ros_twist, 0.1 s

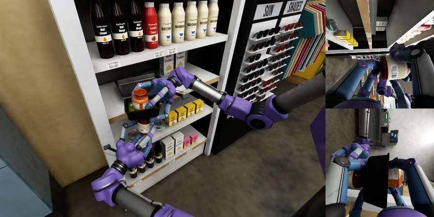R 639 -96 1059, 19 97 -15, 73 -3 69, 86, tips 0 -56 178, 42 -5 177, -2 50 178, -56 3 178. L 640 -99 935, 0 -99 14, 71 10 70, 47, tips 0 56 178, 10 0 177, 0 -11 177, -55 -3 178. Camera 317 336 1446, 38 -71 -59, -89 -46 -2

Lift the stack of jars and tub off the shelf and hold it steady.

right_twist: {linear: {x: 0.001, y: 0.002, z: -0.009}, angular: {x: 0.00, y: 0.00, z: 0.00}}
right_gripper: {position: 0.071}
right_thumb: {thumb_x: 0.005, thumb_y: -0.058, thumb_z: 0.028}
right_index: {index_x: 0.052, index_y: -0.054, index_z: 0.035}
right_middle: {middle_x: -0.058, middle_y: 0.060, middle_z: 0.040}
right_ring: {ring_x: -0.070, ring_y: 0.052, ring_z: 0.045}
left_twist: {linear: {x: 0.000, y: 0.000, z: 0.000}, angular: {x: 0.00, y: 0.00, z: 0.00}}
left_gripper: {position: 0.032}
left_thumb: {thumb_x: 0.000, thumb_y: 0.000, thumb_z: 0.000}
left_index: {index_x: 0.000, index_y: 0.000, index_z: 0.000}
left_middle: {middle_x: 0.000, middle_y: 0.000, middle_z: 0.000}
left_ring: {ring_x: 0.000, ring_y: 0.000, ring_z: 0.000}
